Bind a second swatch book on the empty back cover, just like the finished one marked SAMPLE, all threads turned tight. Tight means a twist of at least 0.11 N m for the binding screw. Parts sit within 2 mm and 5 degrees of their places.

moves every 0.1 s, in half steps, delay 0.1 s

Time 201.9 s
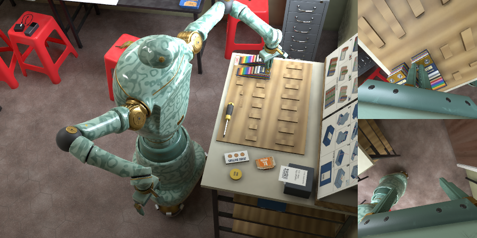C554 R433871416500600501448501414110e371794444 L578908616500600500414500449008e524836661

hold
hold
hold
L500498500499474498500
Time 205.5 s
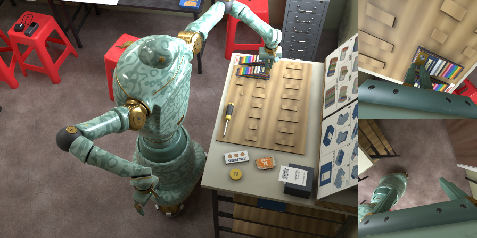C554 R433871416500600501448501414110e371794444 L578908616500600499401500512012e523836661

L500500500500614500500
L500500500500618500500
L500500500500618500500
L500500500500618500500
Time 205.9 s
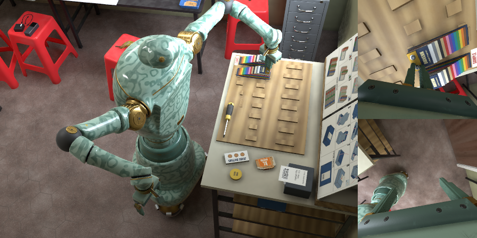C554 R433871416500600501448501414110e371794444 L578908616500600500455500589012e524836661

L500500500500616500500
L500500500500616500500
L500500500500618500500
L500500500498618501500
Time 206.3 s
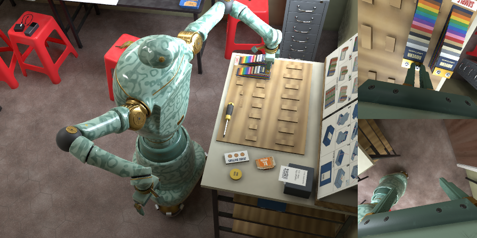C554 R433871416500600501448501414110e371794444 L578908616500600500530500595012e524836661

L500500500498616501500
L500500500499616498500
L500500500499618498500
L500500500500618500500
